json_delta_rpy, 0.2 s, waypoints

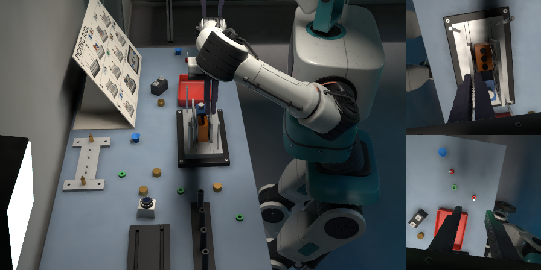R 400 -360 231, 0 0 -100, -98 -20 0, 42. L 355 20 116, 0 0 -100, 98 19 0, 5. Base. Camera 236 1133 981, 9 -75 -65, -99 -14 2

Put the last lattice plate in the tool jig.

{"right": {"position": {"x": 0.1, "y": 0.0, "z": 0.0}}, "left": {"position": {"x": -0.1, "y": 0.0, "z": 0.0}, "rotation": {"roll": -0.1, "pitch": 0.0, "yaw": 0.0}, "grip": 0.16}, "base": {"forward": -0.2, "left": 0.0, "turn_left": 0.0}}
